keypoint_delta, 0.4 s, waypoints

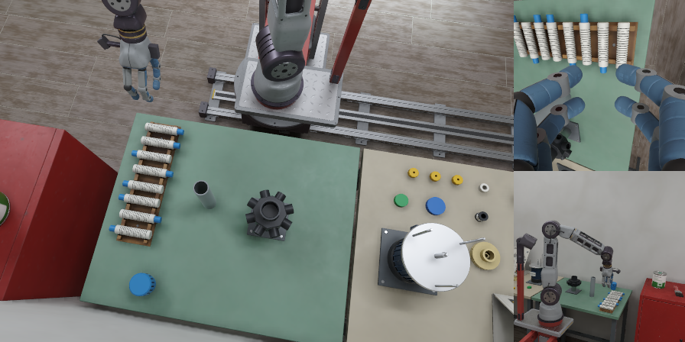R -290 824 485, -6 93 -37, 15 37 92, 32, tips 18 -24 147, 18 24 147, -18 24 147, -18 -24 147. Base. Camera 1804, 0 95 30, 100 0 0

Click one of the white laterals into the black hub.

R501595502498499496500502504i500500500m500500500r500500500 B500500500
